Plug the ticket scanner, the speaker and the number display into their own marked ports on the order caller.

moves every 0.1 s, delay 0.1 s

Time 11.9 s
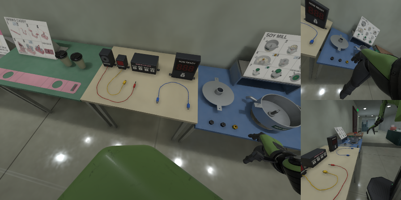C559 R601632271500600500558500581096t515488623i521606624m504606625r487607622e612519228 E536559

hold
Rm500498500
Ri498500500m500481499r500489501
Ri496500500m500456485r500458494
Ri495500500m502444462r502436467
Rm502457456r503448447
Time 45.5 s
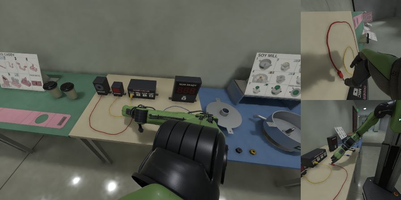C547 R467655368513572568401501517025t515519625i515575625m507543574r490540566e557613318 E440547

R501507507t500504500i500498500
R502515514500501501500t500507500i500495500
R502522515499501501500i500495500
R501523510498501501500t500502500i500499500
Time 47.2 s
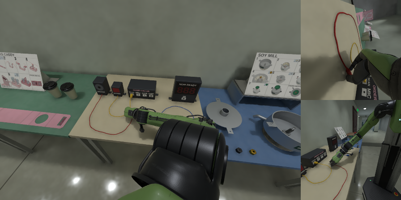C547 R468665373512574566402500518006t515532624i515562625m507544574r490540566e555617315 E440547

Rt500503500
Rt500503500i500496500
Rt500501499i500498499r500500499
Rt501506498i501494498m500500498r500500498
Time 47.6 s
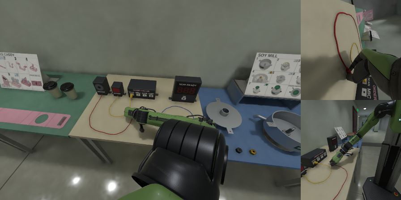C547 R468665373512574566402500518004t515533624i516560626m507544574r490540566e555617315 E440547

Rt501511496i502490496m500500497r500500497
Rr500500497
Ri501490497m500500497r500500497
Rm500500497r500500497
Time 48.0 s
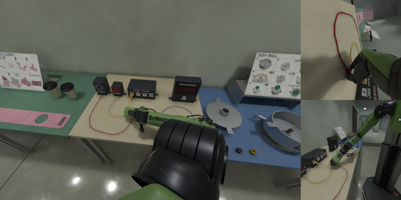C547 R468665373512574566402500518002t515534623i516559625m507544571r490540563e555617315 E440547

Rm500500497r500500497
Rm500500497r500500497
hold
Rm500500497r500501497
hold
Rm500500497
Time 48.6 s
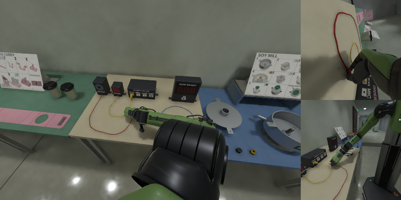C547 R468665373512574566402500518002t515534623i516559625m507544566r490541557e555617315 E440547

R500493500501500500500m500500497r500501499
R500482500502500500500
R503475495503496500500
R508476485502488499500m500501499r500501499
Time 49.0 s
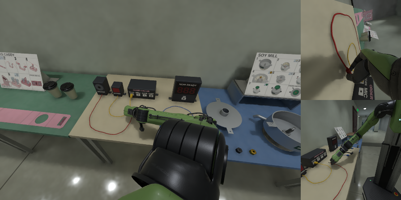C547 R468659372511573568401499516002t515534623i516559625m507544563r490542557e558612319 E440547

R509484478501484499500
R507495478499484498500
R504501484498489499500
R502502492
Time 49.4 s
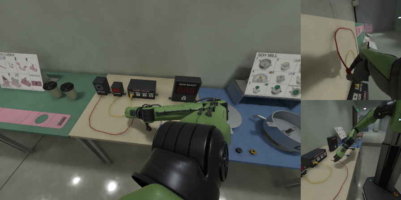C547 R470656365498573569400501495003t515534623i516559625m507545562r490543556e565596327 E440547

hold
hold
hold
B504500496
B515500483
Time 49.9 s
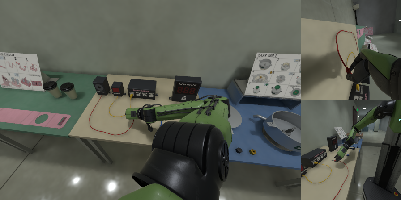C547 R471656364497573568400501495003t515534623i516559625m507545562r490543556e565595327 E440547

B531499466
B546498451
B555497442
R499501502 B557497440
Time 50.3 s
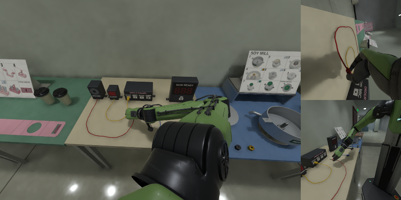C547 R470656364497573568400501495003t515534623i516559625m507545562r490543556e565596328 E440547

B552497444
R502499499500500500500 B543498454
B528499470
hold
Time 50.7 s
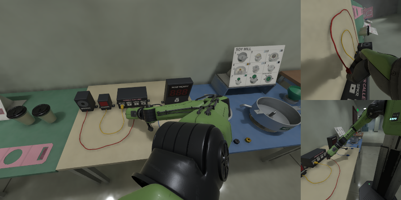C547 R471656364498573568400502495003t515534623i516559625m507545562r490543556e566595327 E440547

R501499498
hold
R500499499
hold
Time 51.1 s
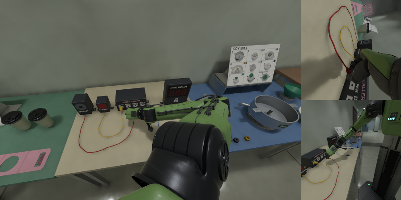C547 R470656364497573568400501495003t515534623i516559625m507545562r490543556e565595327 E440547

hold
hold
R501500498500499500500
R502502490499495499500
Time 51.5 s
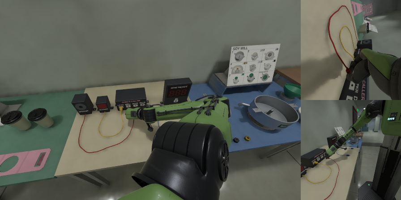C547 R471656364497573568400501494003t515534623i516559625m507545562r490543556e565595327 E440547

R503503484497491499500
R502502487497493499500
R501501494
hold
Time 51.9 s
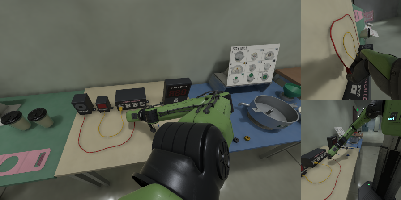C547 R471657359492575566401502486003t515534623i516559625m507545562r490543556e566591329 E440547

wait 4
R499499500
hold
hold
hold
R499500502500500500500
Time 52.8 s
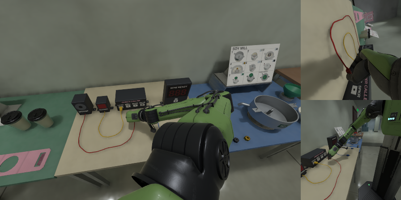C547 R471657359492575566401502486003t515534623i516559625m507545562r490543556e566590329 E440547

R499500504
R499499505
R499499504500500500500t500509497i502489496
R499500503
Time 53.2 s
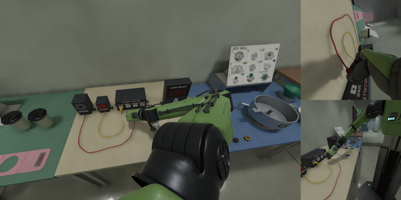C547 R471656361492575566401501486003t515534623i516559625m507545562r490543556e566590330 E440547

hold
hold
hold
R503501507500500499500
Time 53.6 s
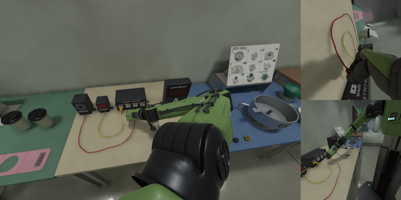C547 R471657361492575566401501486003t515534623i516558625m507545562r490543556e566590330 E440547

R506501514500501498500
R506501520
R504500522500501500500
R501500517
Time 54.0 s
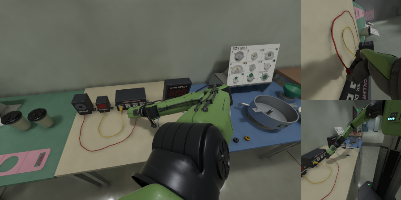C547 R473657368494575566401503487003t515534623i516558625m507545562r490543556e564584334 E440547

R500500510500500501500
R499500505500500501500
R499499502
hold
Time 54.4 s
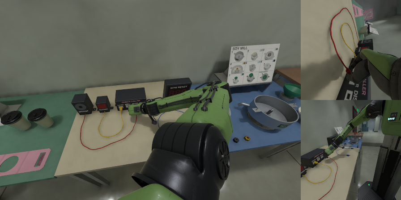C547 R473657371493575566401502487003t515534623i516558625m507545562r490543556e564583335 E440547

hold
R500501501
R500501502500500501500
R499501503
R499500503500500501500
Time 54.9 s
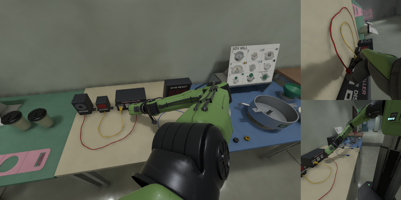C547 R473657372492575566401501487003t515534623i516558625m507545562r490543556e564584334 E440547

R500500503
R500500503
R500500503
hold
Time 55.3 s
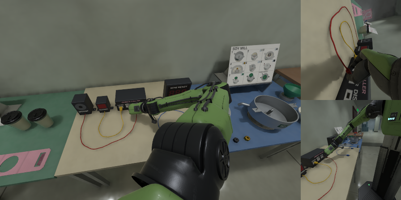C547 R473657373491575566401500487003t515534623i516558625m507545562r490543556e564584335 E440547

hold
Rt502510498i501491497
hold
hold
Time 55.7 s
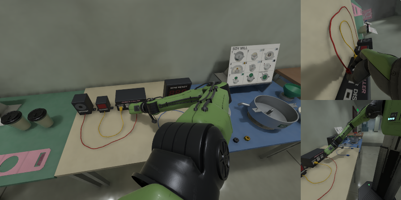C547 R473657374491575566401500487003t515534624i516558625m507545562r490543556e563584335 E440547

hold
hold
R499500502500500501500t502516494i503485494m500500501
R499500505t502518493i503483493
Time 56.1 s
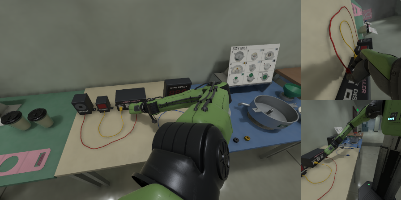C547 R473657374491575566401500487003t515534624i516558625m507545562r490543556e563584335 E440547

R499500507500500502500t502519493i503482493
R499499507
R499500507500500501500
R500500508501500501500
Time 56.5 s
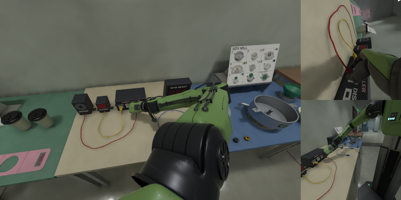C547 R472657377489575566401497487002t516535624i516558625m507545563r490543556e563584335 E440547

R500501507
hold
hold
R500500500500500500500
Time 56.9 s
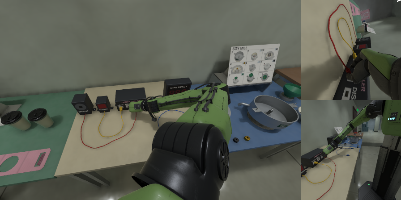C547 R472657377489574566401497487002t516535624i516558625m507545563r490543556e563585335 E440547

hold
hold
hold
R500500500
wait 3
Rt501517494
R500500501t500508497i501492497
Rt500499500i500501500
R500501498t500498500i500502500
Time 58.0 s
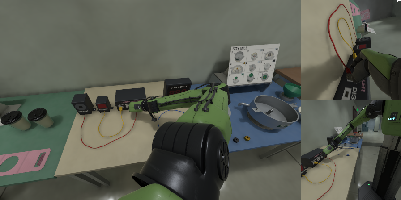C547 R472657377489574566401497487004t515533624i516560625m507545563r490543556e563585335 E440547

R500502495t500497500i500503500
R500502495t500497500i500503500
hold
Rm500500501r500500501
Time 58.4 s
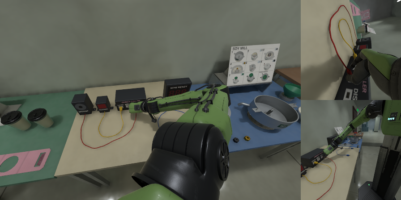C547 R472658376489574566401497487009t515530624i516563625m507545563r490543556e564586334 E440547

Rt500499500i499501500m500499505r500499505
Rt500499500i499502500m500498507
Rt500498500m499499504r500499505
Rt500504500i500497500m499499507r500498507
R500501500
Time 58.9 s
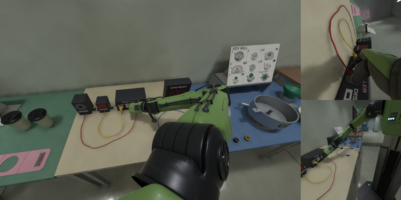C547 R472658376489574566401497487010t515529624i515565625m506543570r490541562e564586334 E440547

Rm500500505
Rt500499500i501496500r500500501
R500500501t500498500i500496500
R501500503
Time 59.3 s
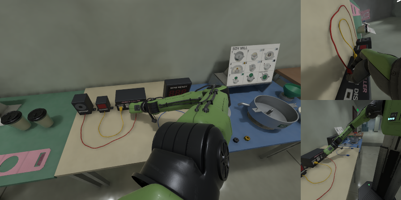C547 R472658376489574566401497487005t515532624i516561625m506543574r490540566e564587333 E440547

R501500505t500504499i500497499
R501500507500500501500t501515496i502487495m500500497r500500498
R501500508t502524491i504477490r500500497
R501500508500500501500t503525490i505475488m500500497
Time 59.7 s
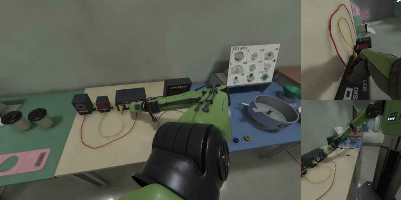C547 R472658378488574566401496486002t516534623i516558625m506544573r490540565e564586334 E440547

R500500509501500502500t502524490i504474488m500500497r500500497
R499501510i501474487m500500497r500500497
R500501511501501501500i504475488m500500497
R501501512501501501500m500500497r500500497
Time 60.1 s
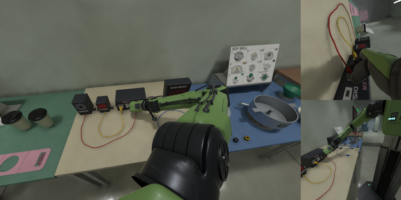C547 R472658380486574566401493486001t517535623i517558625m506544569r490540561e563588334 E440547

R501501510
Rm500500497r500501497
hold
Rt501524490m500500497r500501498
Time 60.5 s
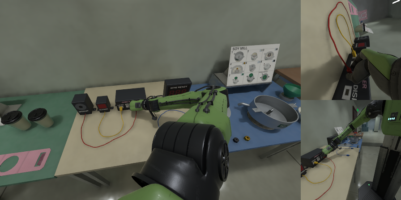C547 R472658381485573566401493486001t517535623i516558625m507544565r490541558e563588334 E440547

hold
R501500505502501499500
R500501506504501498500m500501498r500501499
R500501507505501498500
hold
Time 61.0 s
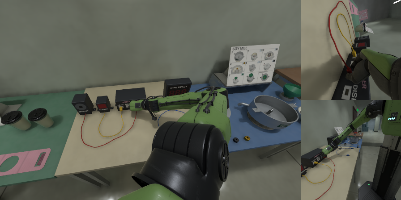C547 R471658382487571569401494486001t517535623i516558625m507545563r490542556e563590333 E440547

R501501507
hold
hold
Rt499524490r500501499
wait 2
R501500504498500500500
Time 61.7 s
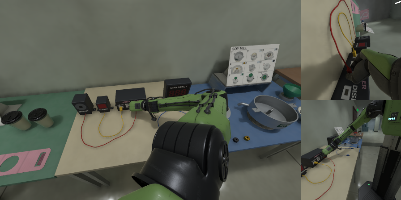C547 R471658382487571569401495486002t517535623i516558624m507545562r490543555e563591332 E440547

R501499501496500501500
R501499499496500501500
R500499497498500500500
R500499497
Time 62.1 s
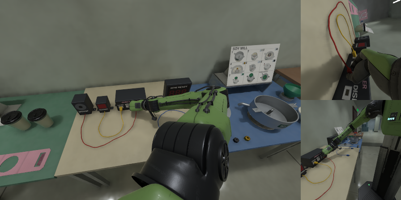C547 R472658380486574566401493487002t515535623i516558625m507545562r490543555e563588333 E440547

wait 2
Rt500513496i502487495
R499499500t501500500i500499500
Rt500499500i500501500
R499498499t500498500i500503500
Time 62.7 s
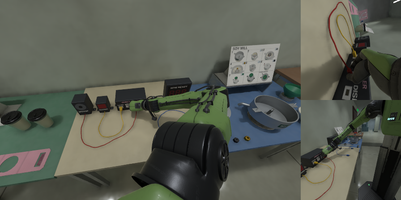C547 R472658380486574566401493486004t515533624i516559625m507545562r490543555e563588333 E440547

R499493493500501497500t500497500i500503500
R497486484499502494500t500492500i500508500m500500502r500499503
R490481473494497497500t500486500i499513500m500499507r500499505
R481481466487491502500t500489500m500499505r500499505
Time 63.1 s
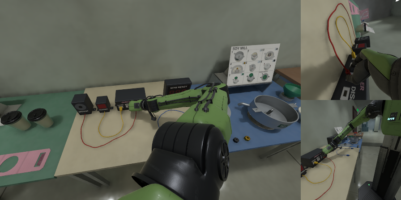C547 R471654376490575566401498488012t515528624i516565625m507545563r490543557e561579338 E440547

R478485464481487505500m500500506r500499505
R479489464478486506500i500503500m500500506r500499505
R484490464476486504500r500499505
R489490463475486502500r500499503
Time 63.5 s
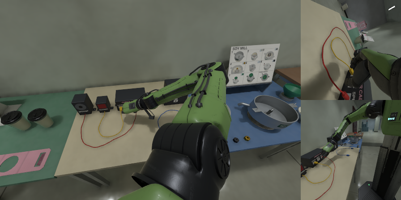C547 R462649360475588540405486472025t515519624i515574625m507544572r490541563e554564346 E440547

R494489463475486500500r500499502
R498489464475486498500m500500501
R503487465475487495500
R507486466475488493500
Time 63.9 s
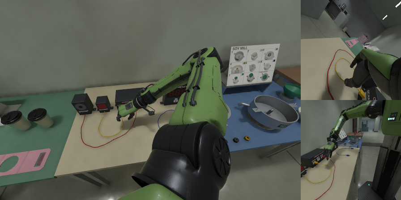C547 R460645344472596502411475461026t515519624i515575625m507544574r490540566e545554350 E440547

R510483467476488491500
R513482469477488490500
R515480471477488488500
R517480474478489487500
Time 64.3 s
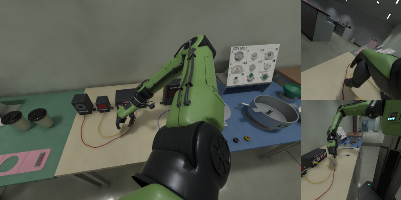C547 R465638329487593466415472455026t515519624i515575625m507544574r490540566e536547352 E440547

R514483481483491488500
R511487487489493491500
R506493493494496495500
hold
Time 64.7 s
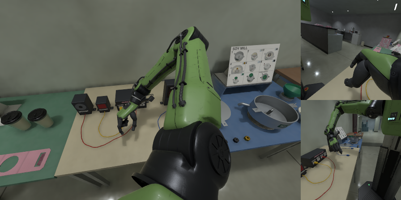C547 R471631321507584446416475451026t515519624i515575625m507544574r490540566e531543353 E440547

hold
hold
hold
B500500499
B500500490
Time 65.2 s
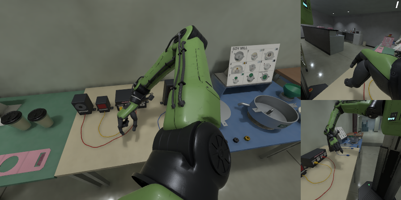C547 R471631321507584446416475451026t515519624i515575625m507544574r490540566e530543353 E440547

B500500475
B500500456
R501500501 B500500442
B500500434
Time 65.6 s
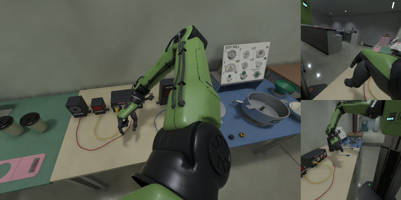C547 R471631321507584446416475451026t515519624i515575625m507544574r490540566e531543353 E440547

R501500500 B500500433
B500500437
B499500447
B499500462
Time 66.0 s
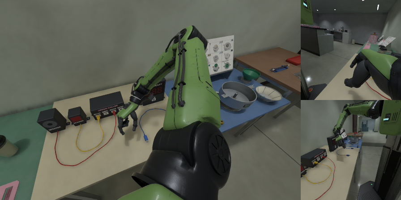C547 R471631321507584446416475451026t515519624i515575625m507544574r490540566e533543352 E440547

B499500480
hold
R498499499
hold
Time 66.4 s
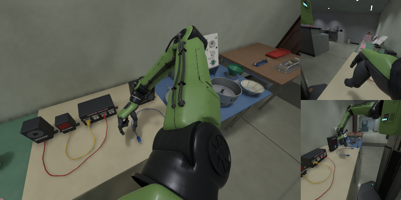C547 R471631321507584446416475451026t515519624i515575625m507544574r490540566e530543353 E440547

hold
hold
R500501500
R500505500e500505500
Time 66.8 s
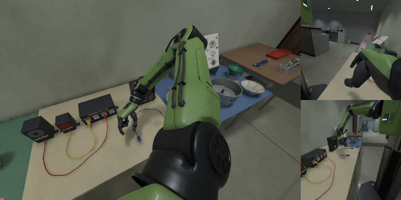C547 R471631321507584446417475451026t515519624i515575625m507544574r490540566e530543353 E440547

R500513500e500513500
R500521500e500520500
R499527500e500524500
R499529500e500525500
